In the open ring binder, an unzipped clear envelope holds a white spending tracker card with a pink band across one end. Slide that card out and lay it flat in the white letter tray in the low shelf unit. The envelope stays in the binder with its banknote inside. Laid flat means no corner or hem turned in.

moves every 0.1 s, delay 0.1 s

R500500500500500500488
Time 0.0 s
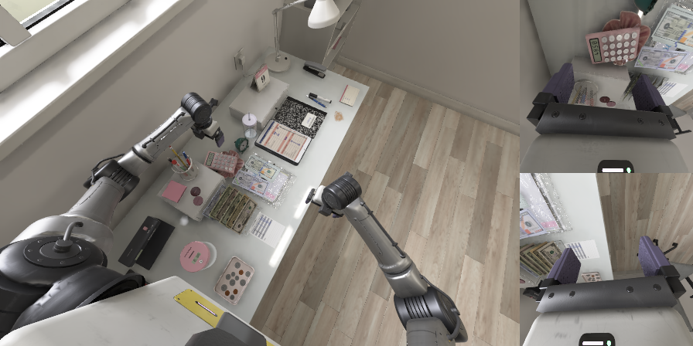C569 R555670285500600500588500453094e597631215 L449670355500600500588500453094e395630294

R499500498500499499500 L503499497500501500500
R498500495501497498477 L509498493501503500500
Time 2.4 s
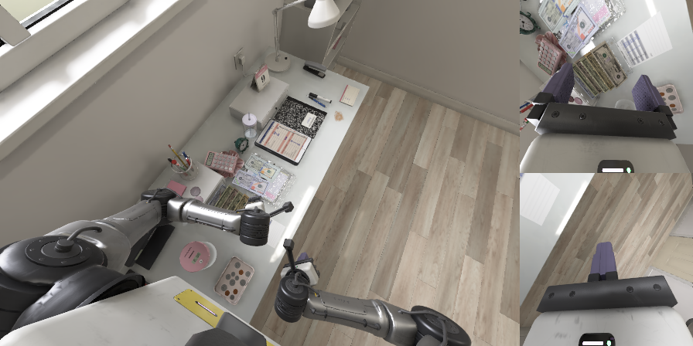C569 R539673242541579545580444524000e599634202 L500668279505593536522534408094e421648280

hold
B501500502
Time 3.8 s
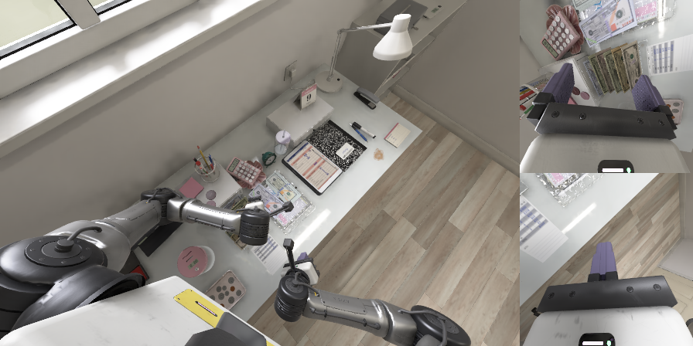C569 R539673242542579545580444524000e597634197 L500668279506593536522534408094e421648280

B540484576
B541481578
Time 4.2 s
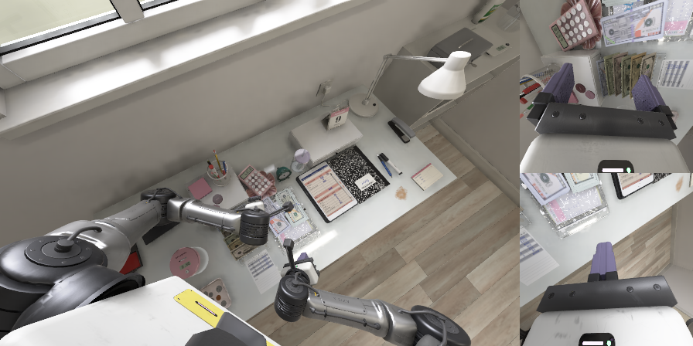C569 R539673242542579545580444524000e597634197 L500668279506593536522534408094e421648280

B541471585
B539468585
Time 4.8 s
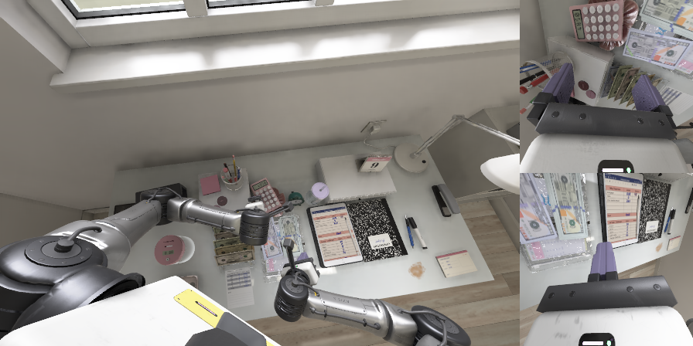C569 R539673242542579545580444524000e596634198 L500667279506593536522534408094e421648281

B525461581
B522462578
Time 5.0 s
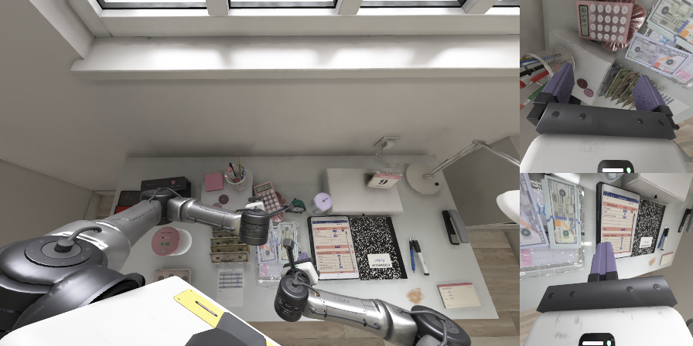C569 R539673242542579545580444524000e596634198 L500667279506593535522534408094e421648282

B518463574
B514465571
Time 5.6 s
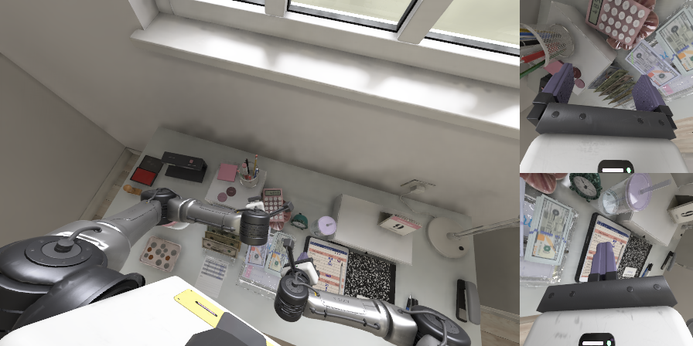C569 R539673242542579545580444524000e597634200 L500667279506593536522534408094e421648281

B503479545
B502482539
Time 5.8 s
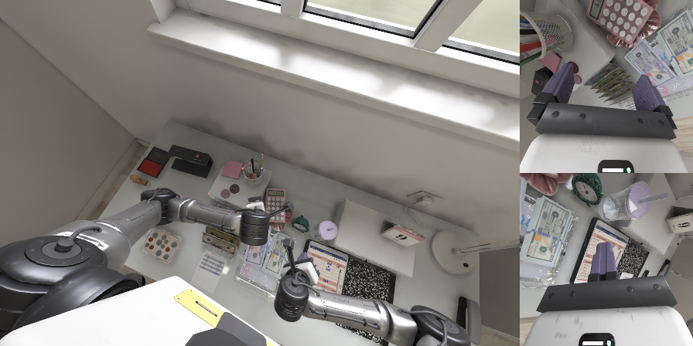C569 R539673242541579545580444524000e598634200 L500667279506593536522534408094e421648281

B501485533
B500489526
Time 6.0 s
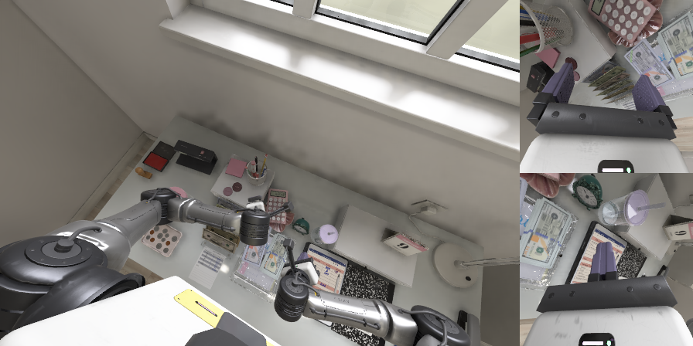C569 R539673242542579545580444524000e598634201 L500667279506593536522534408094e421648281

B500492519
B501495512
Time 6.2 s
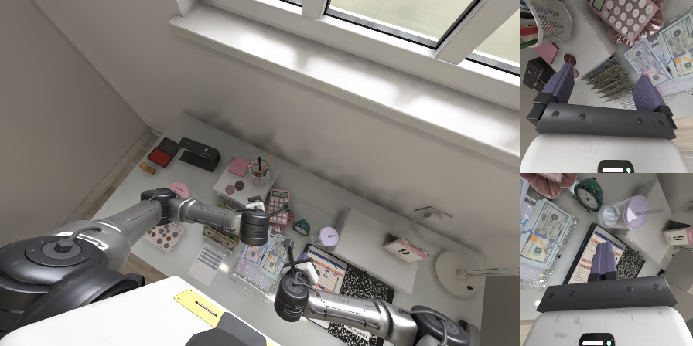C569 R539673242542579545580444524000e598634201 L500667279506593536522534408094e421648280

B500497506
hold
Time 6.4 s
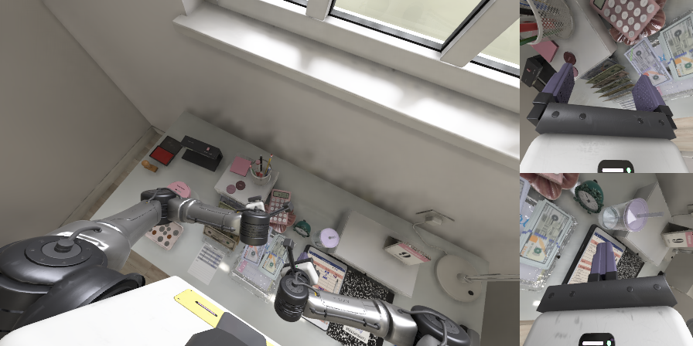C569 R539673242542579545580444524000e599634201 L500667279506593536522534408094e421648280

hold
hold
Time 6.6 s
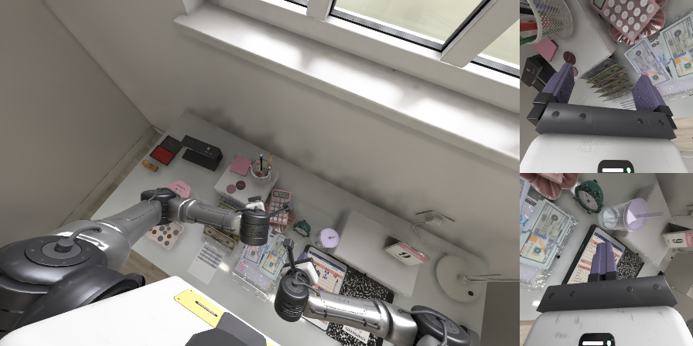C569 R539673242541579545580445524000e599634202 L500667278506593536522534408094e421648280

hold
hold
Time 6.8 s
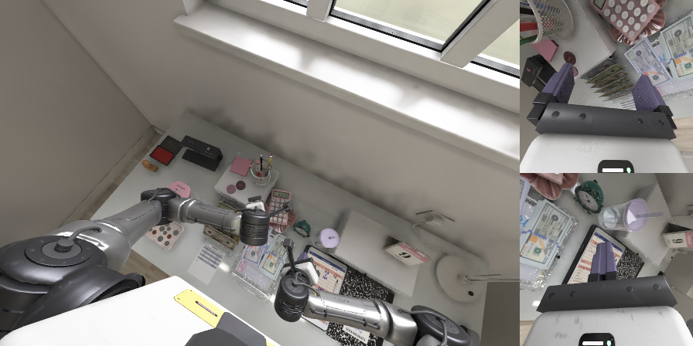C569 R539673242542579545580444524000e599634202 L500667279506593536522534408094e421648280

hold
hold
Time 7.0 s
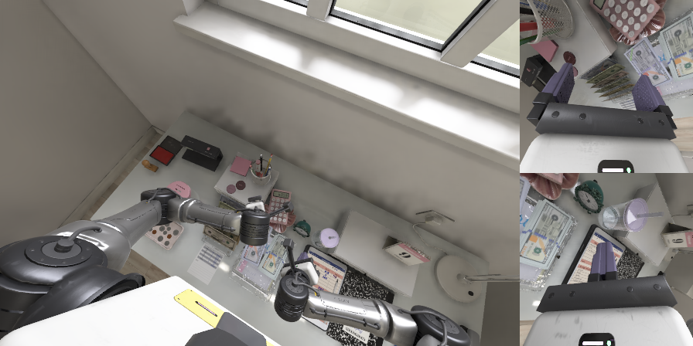C569 R539673242541579545580444524000e599634202 L500667279506593536522534408094e421648280

hold
R497502495500499499500 L498502495501502500500
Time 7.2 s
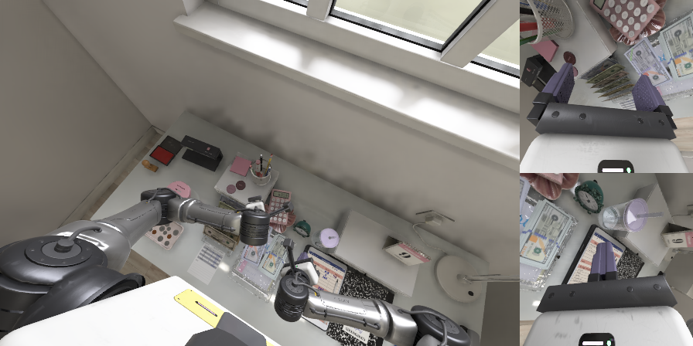C569 R539673242542579545580444524000e599634202 L500667279506593536522534408094e421648280

R492504490501497498500 L496505489501504500500
R485508482502494496500 L492508480502506501500
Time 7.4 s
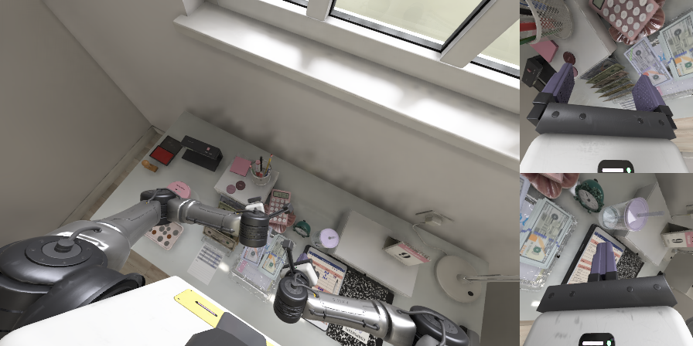C569 R538673241542578546579444525000e598634201 L499668277506593536520534408094e421648279

R480511475502492494500e483516490 L490511473504509501500
R475513467503490492500e476523475 L487515464505512501500
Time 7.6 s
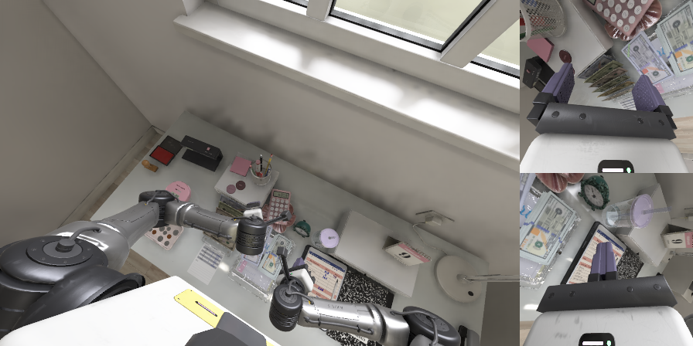C569 R534675237542576549575440528000e596636201 L498670273507592538515536408094e419649278

R470515462503488491500e472526462 L485518458505514502500
R468516459503488490500e470524455 L484518456506515502500
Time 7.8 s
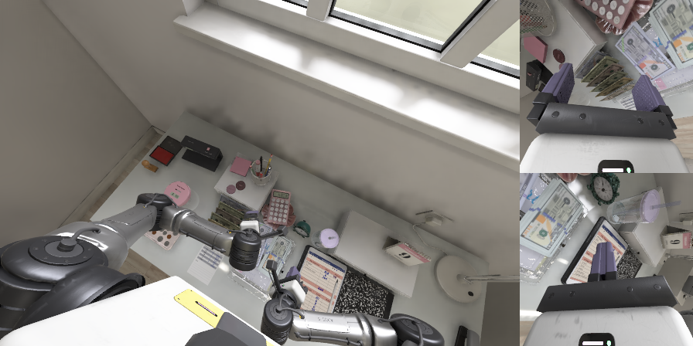C569 R529678229543572554569435532000e592641196 L495673265510591541506540409094e416649276

R469516460504488490500e470519453 L485518456506516502500
R469516460504488490500e471514451 L485518456506515502500
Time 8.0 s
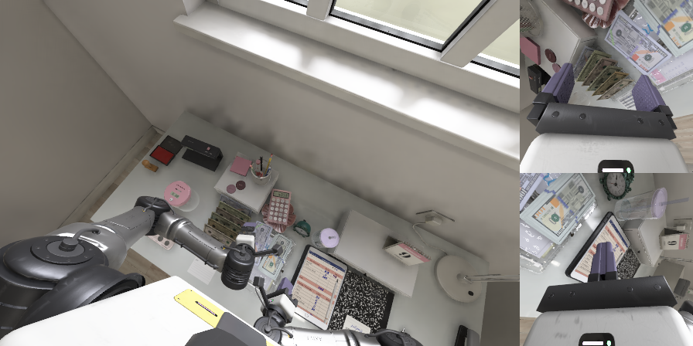C569 R522682221543568560561430536000e585646187 L492677255514589543495545411094e414650273

R469516461504487491500e472510450 L485519456506515501500
R470517465504487491500e473506452 L486521459505515501500
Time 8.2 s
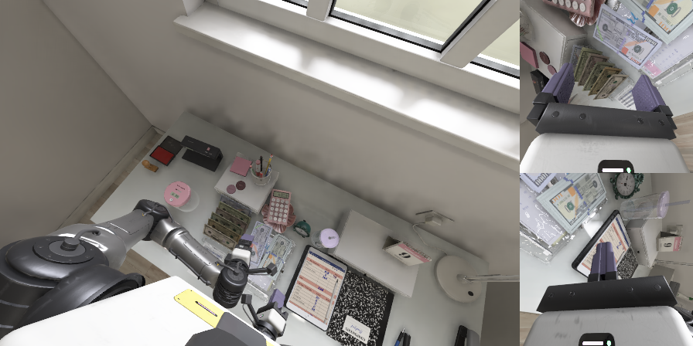C569 R515685212542563566552424539000e579650176 L488681246518587546484548414094e413651270

R472518471504487490500e473503457 L487523464505514502500
R473520480504487490500e474501467 L491526470505513502500
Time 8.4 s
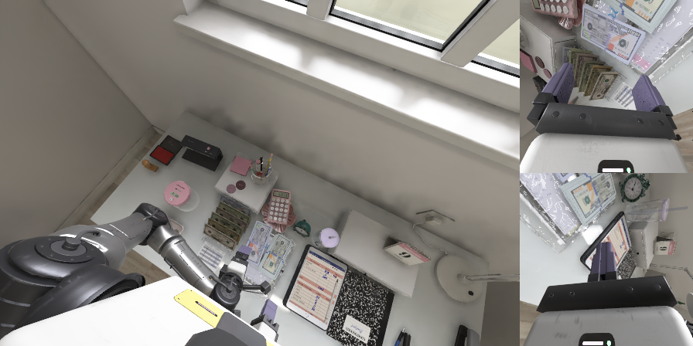C569 R509689205540558571543420541000e573651166 L485686237522585547474552418094e412652267

R476521487504487490500e477502478 L494528476505512501500
R480520496503488491500e482503492 L496527483504510501500
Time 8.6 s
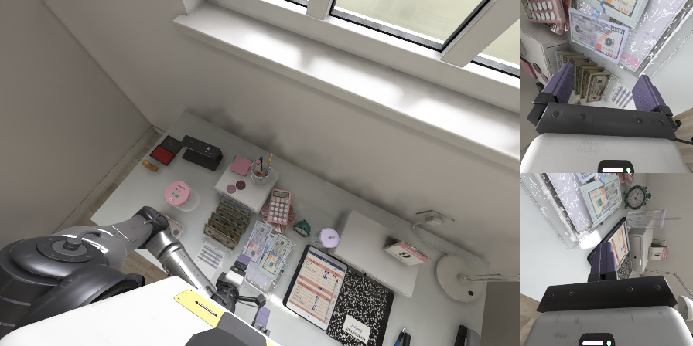C569 R503693201537553577532415543000e567651158 L484692231525584548466555423094e412653264

R484518502502489492500 L498524488503508501500
R489513504502492494500 L499518493501506501500
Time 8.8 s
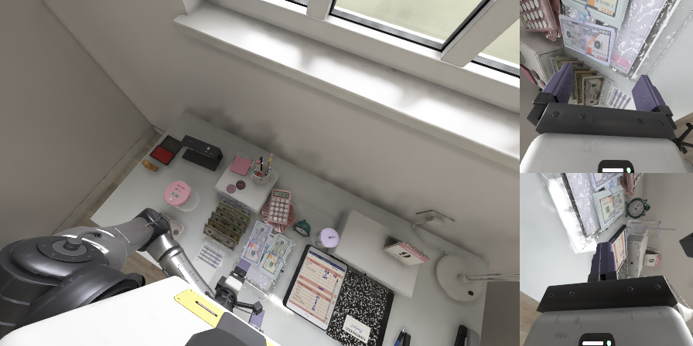C569 R499698200533548581523413543000e563652156 L483698227528582549461557428094e412653263

R494508502502495496500 L499512496501504500500
R497504500 L500505498
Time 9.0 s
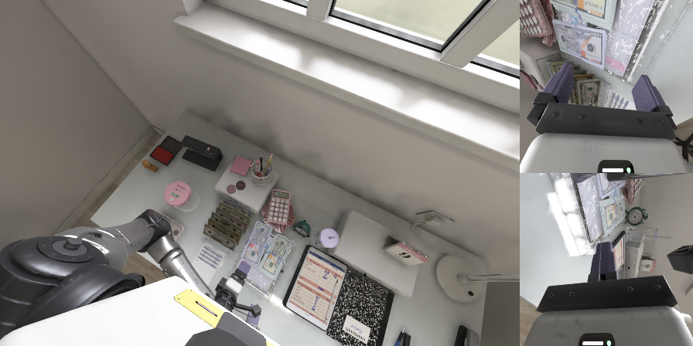C569 R497700201531545583517411542000e561653157 L483701226530582549457557430094e413653262

hold
hold
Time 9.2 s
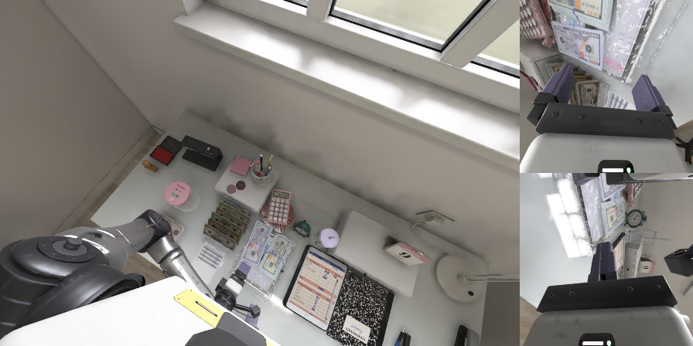C569 R497701201530545584515411542000e560653158 L483702226531582549457558431094e413654262

hold
R500503503501500500500 L500505501
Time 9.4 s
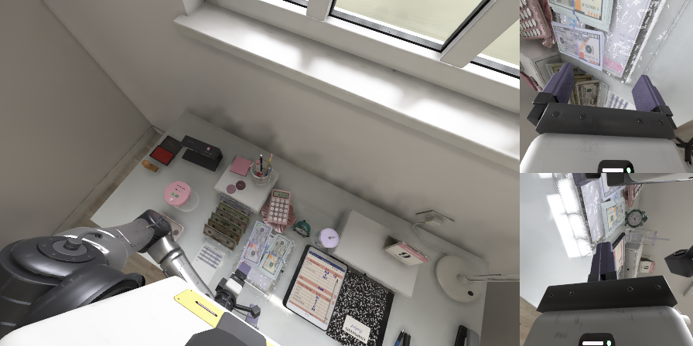C569 R497701201530545584515411542000e560653158 L483702226530582549457558431094e413654262

R501507506502500499500 L502509502
R501508509503500499500 L503513503
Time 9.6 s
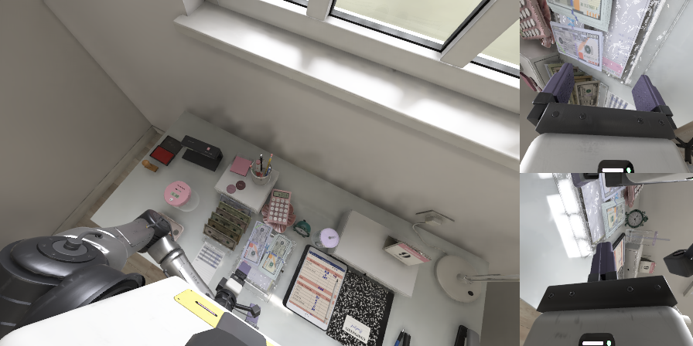C569 R497702202531544584515410541000e560654158 L483703226530582549457558431094e413654262

R501507508503500499500 L504514503
R500505504502500499500 L503513503
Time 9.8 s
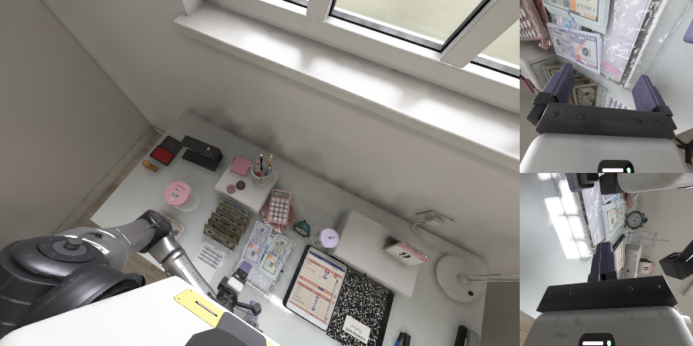C569 R497703204531542585515409539000e559654159 L484706227530582549457558431094e413654262

R500502501 L502511502e505501503
L501506502e504500503
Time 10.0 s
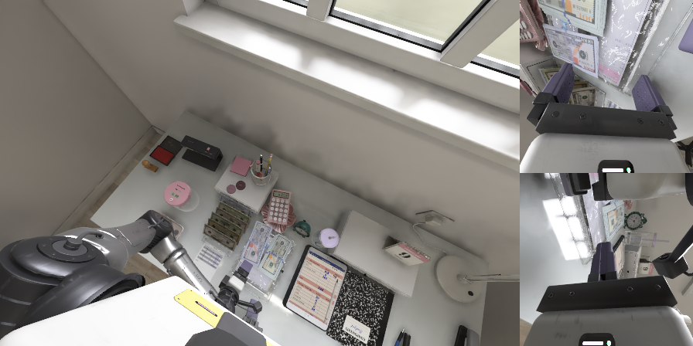C569 R497704204531541586514409538000e558654160 L484709227530582549457558430094e414654261

hold
hold
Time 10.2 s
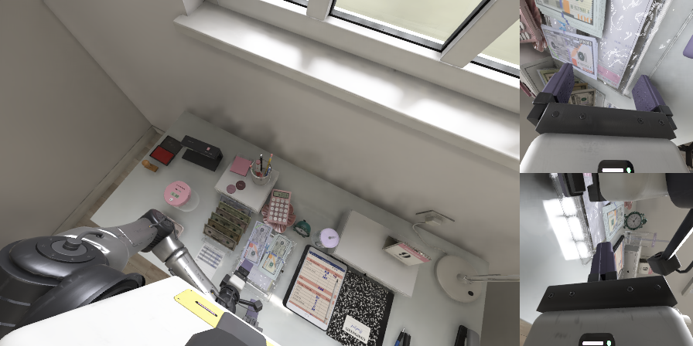C569 R497704204531541586514409538000e558655160 L485710228531582549457558431094e415654262

R500500500
L500501499
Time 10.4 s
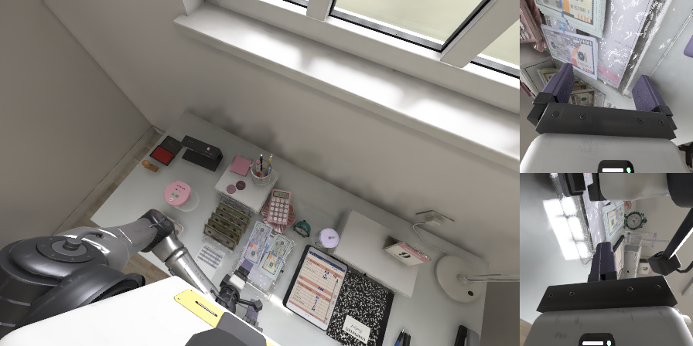C569 R497704204531541586514409538000e558654160 L484710228530582549457558431094e415654262

L500502500
L500504500
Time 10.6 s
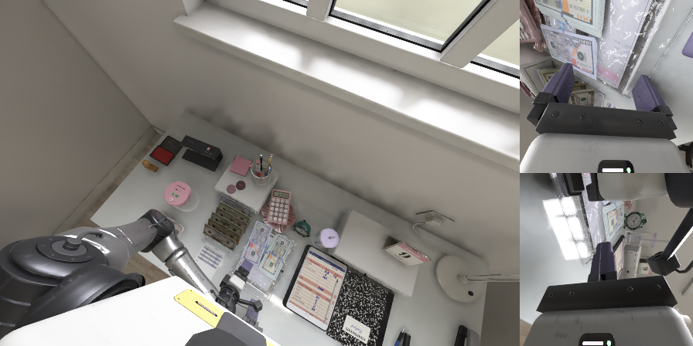C569 R497704204531541586514409538000e558654160 L484710227530582549457558430094e415654262

L500505500
L500505499
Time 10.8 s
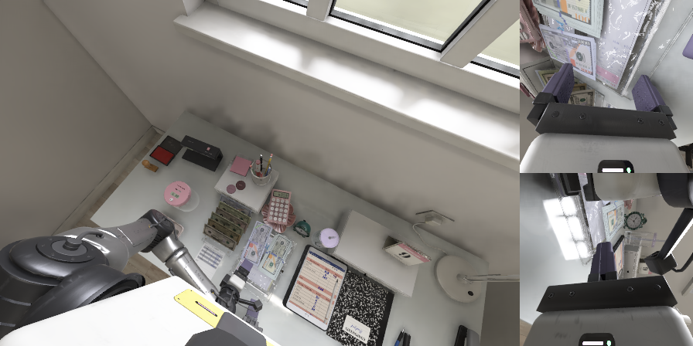C569 R497704204531541586514409538000e558654160 L484711227530582549457558430094e415654262

L500505500
L500500500
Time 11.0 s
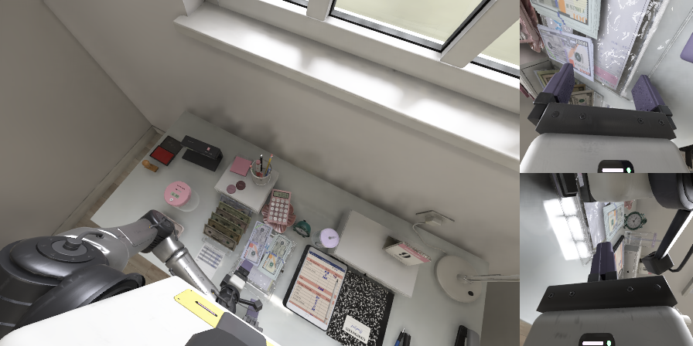C569 R497704204531541586514409538000e558654160 L484712227530582549457558430093e415654262

hold
hold
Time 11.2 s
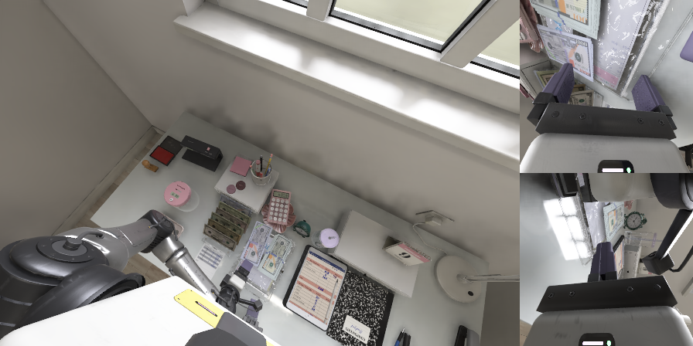C569 R497704204531541586514409538000e558654160 L484711227530582549457557430094e415654262

hold
hold
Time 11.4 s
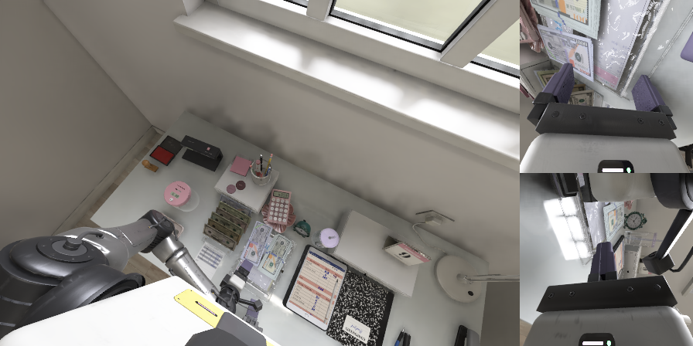C569 R497704204531541586514409538000e558654160 L484711227530582549457557430094e415654262

hold
L500499501
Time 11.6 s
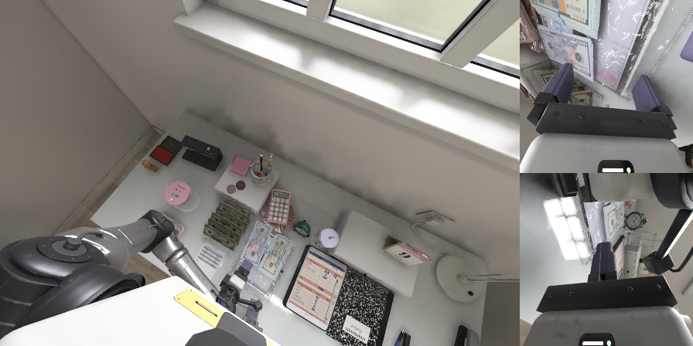C569 R497704204531541586514409538000e558654160 L484711227530582549457557430094e415654262

L501498502
L502498504
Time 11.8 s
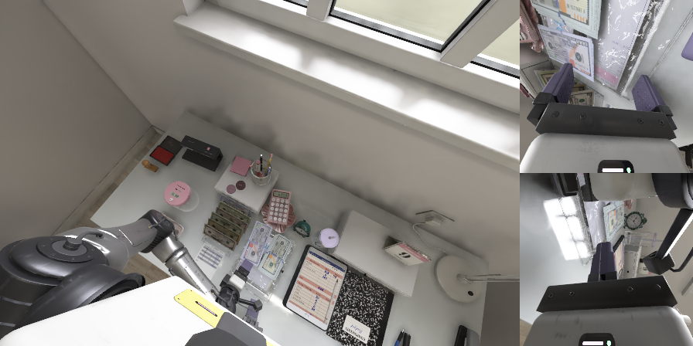C569 R497704204531541586514409538000e558654160 L484711228530582549457557430094e415654262

L503499506
L504500506
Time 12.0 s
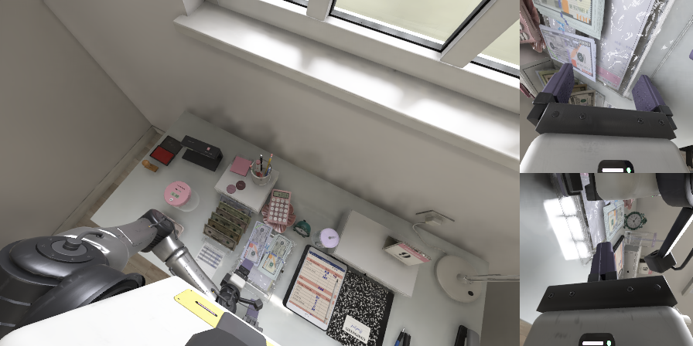C569 R497704204531541586514409538000e558654160 L485711228530582549457558430094e415654262

L503500505
L502500504
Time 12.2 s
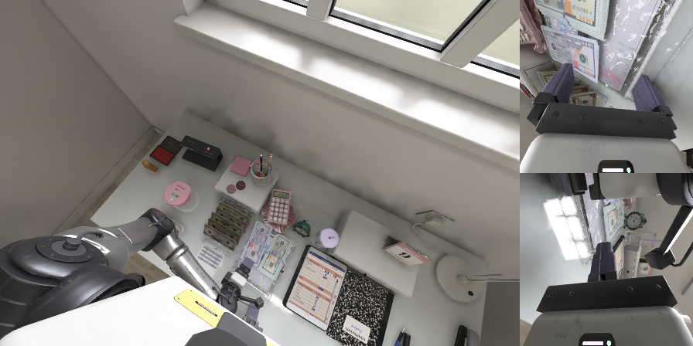C569 R497704204531541586514409538000e558654160 L486711230530582549457557430094e415654263

L501499503
L501496501504500498500
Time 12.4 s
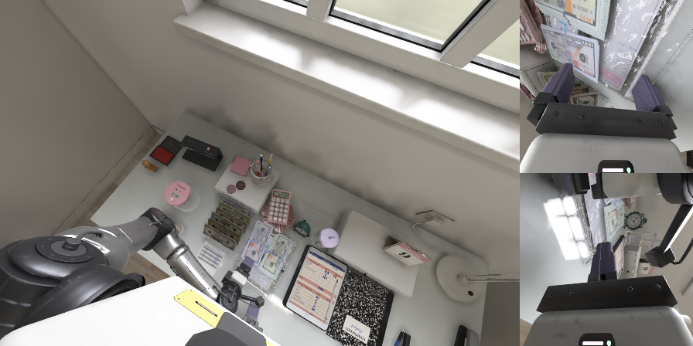C569 R497704204531541586514409538000e558654160 L486711230530582549457557430094e415654263

L500493500508500495500
L499491498511500493500
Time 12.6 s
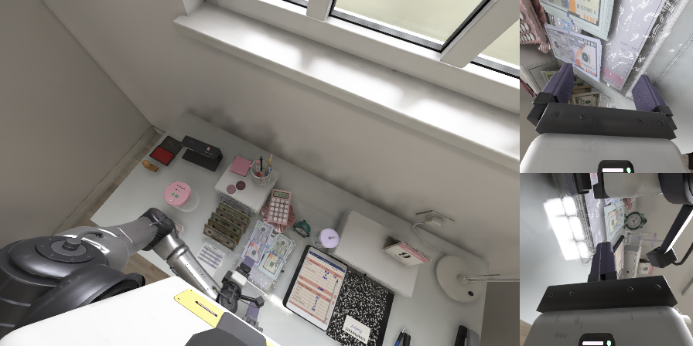C569 R497704205531541586514409538000e558654160 L486710231532579552458561433094e415654263

L499489497513500492500
L499488497514501491500e504503493
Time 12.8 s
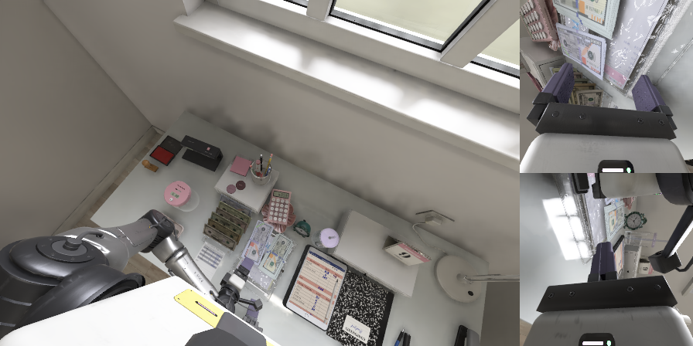C569 R497704204531541586514409538000e558654160 L486708230536573559462569438094e415654262

L500488497514501491500e504502494
L500488499514501491500e498502490
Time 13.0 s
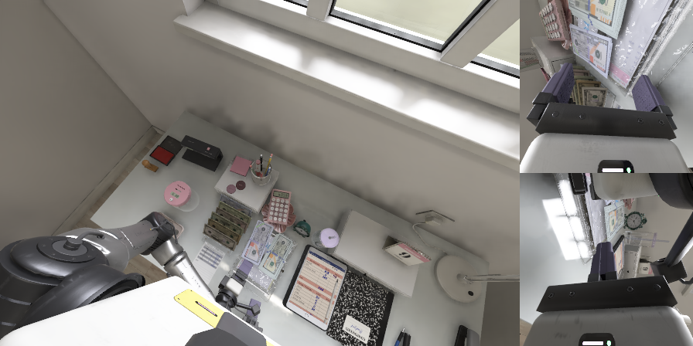C569 R497704204531541586514409538000e558654160 L486705230541563565466577446094e416655260

L499487498514501491500e492501485
L498487499513501492500e489501485
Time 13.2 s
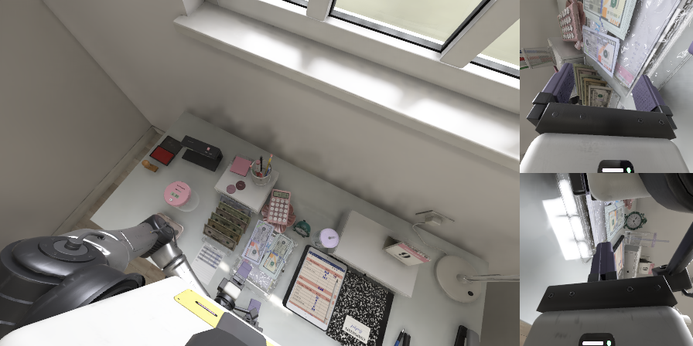C569 R497704204531541586514409538000e558654160 L486702229546553571471585455094e416655258

L499486500512502492500e489500487
L501486503510502494500e491499492
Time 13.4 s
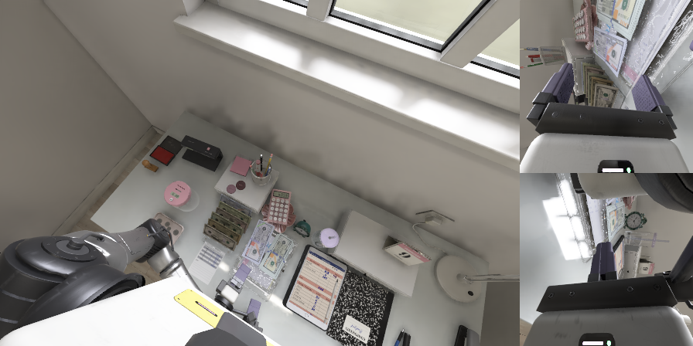C569 R497704204531541586514409538000e558654160 L485699229549544575476590463094e413655255

L502487504507501496500e494499496
L502491502e497500498
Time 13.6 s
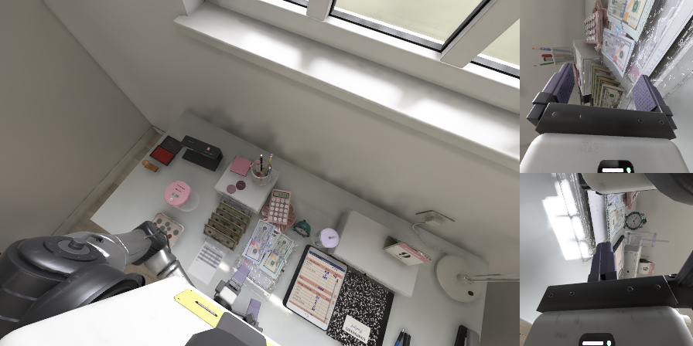C569 R497704204531541586514409538000e558654160 L486696230552537577479593470094e411655253

L501497501501500499500
hold
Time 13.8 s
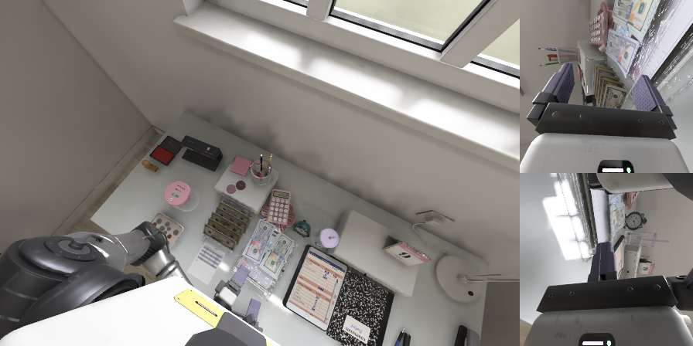C569 R497704204531541586514409538000e558654160 L486695230552535578480594471094e410655253

hold
L500500500
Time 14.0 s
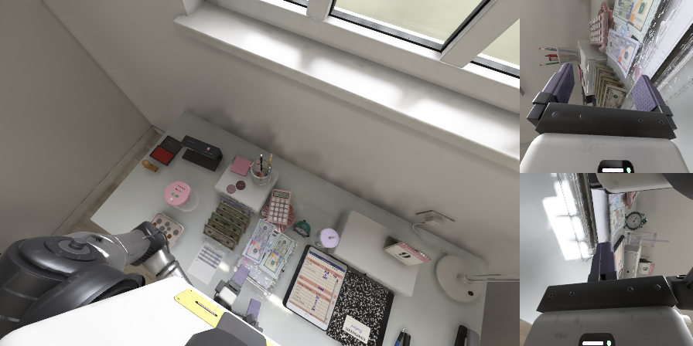C569 R497704204531541586514409538000e558654160 L486695230552534578481594472094e410655253

R500500501
R502503505500501500500
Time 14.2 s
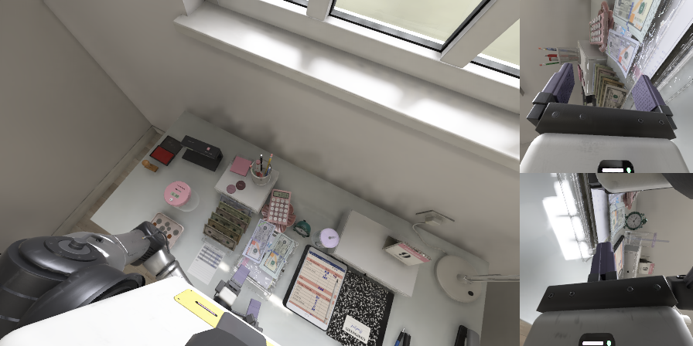C569 R497704204531541586514409538000e558654160 L486695230552534578481594472094e410655253

R504506509499503500500
R505508513499504500500
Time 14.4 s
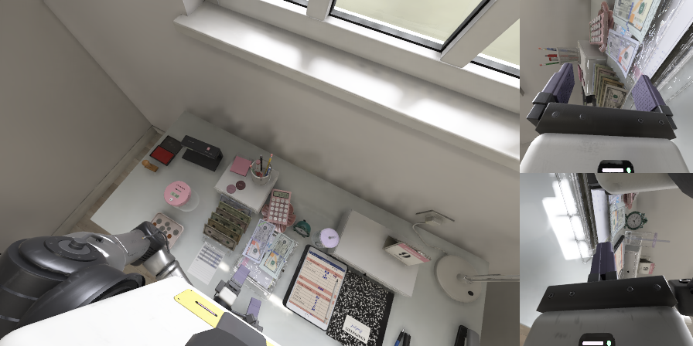C569 R498705206532541585514409538000e558654160 L486695230552534578481594472094e410655253

R505509514498504501500
R507507514496503502500
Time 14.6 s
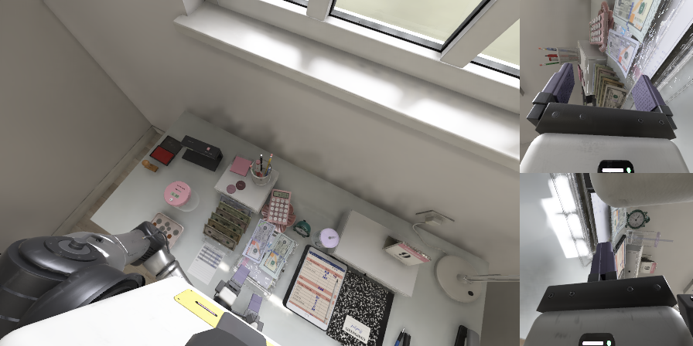C569 R499707209535542584516409539000e557655161 L486695230552534578481594472094e410655253

R507505512495501503511
R507504510494500503500
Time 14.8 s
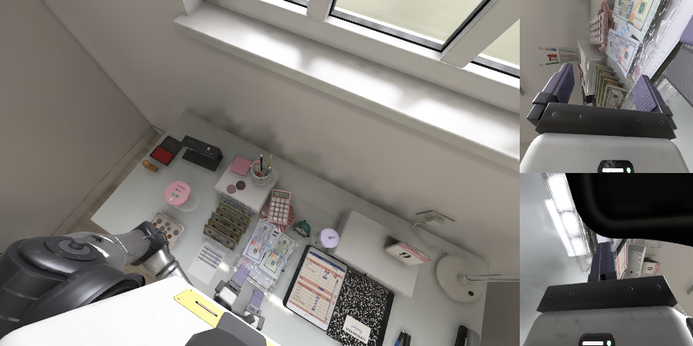C569 R500708212536545582518411541000e558655162 L486695230552534578481594472094e410655253

R505502508494500502517
R502500505495500502500 L500501500
